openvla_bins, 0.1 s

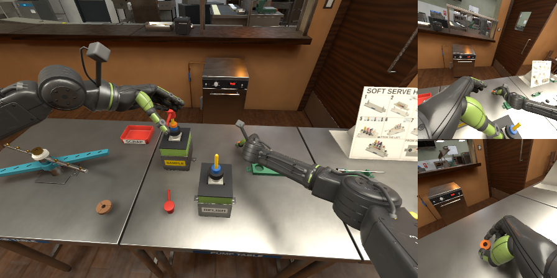R 146 18 801, -40 16 90, 81 -40 43, 10, tips 16 28 124, 15 62 125, 7 44 65, -10 40 58, -22 40 52. L -92 -61 454, 75 56 35, -16 67 -72, 96, tips 15 12 123, 21 -106 124, 4 -106 125, -13 -107 122, -28 -104 102. Base. Head 11 43. Camera 1435, 0 -73 -68

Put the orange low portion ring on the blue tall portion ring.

125 122 113 128 123 123 0 128 127 128 128 129 128 128 128 128 128 128 128 128 128 128 128 128 128 128 128 128 255 128 128 128 128 128 128 128 128 128 128 128 128 128 128 128 128 128 128 128 128
